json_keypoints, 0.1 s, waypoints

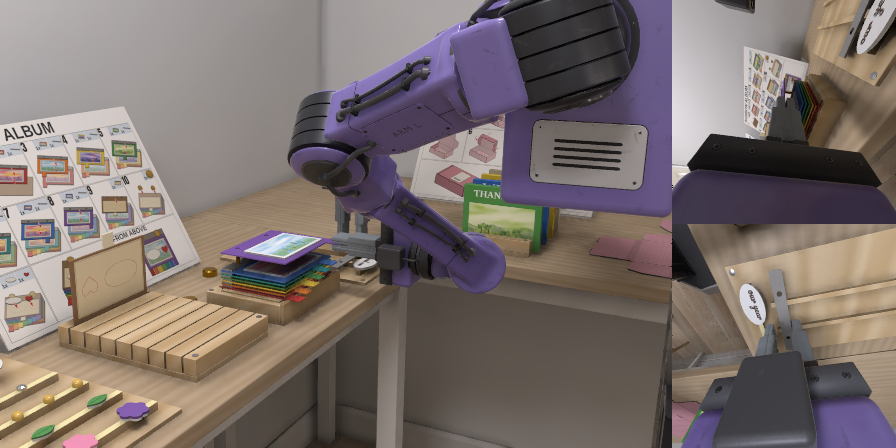R 446 -253 33, 0 0 -100, 100 -10 0, 24. L 409 -109 56, 100 -10 0, 0 0 -100, 1. Base. Camera -8 974 400, 35 -90 -26, -93 -37 1
{"right": {"points": [446.2, -253.3, 152.6, 424.6, -250.9, 32.5, 468.1, -255.1, 32.6]}, "left": {"points": [289.3, -97.6, 55.7, 408.8, -109.0, 45.5, 408.8, -109.0, 66.2]}, "base": [0.0, 0.0, 0.000]}

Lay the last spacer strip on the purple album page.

{"right": {"points": [446.8, -252.6, 151.5, 425.0, -250.6, 31.5, 468.5, -254.9, 31.5]}, "left": {"points": [289.6, -96.6, 57.0, 408.9, -108.7, 46.0, 409.1, -108.7, 66.0]}, "base": [0.0, 0.0, 0.001]}
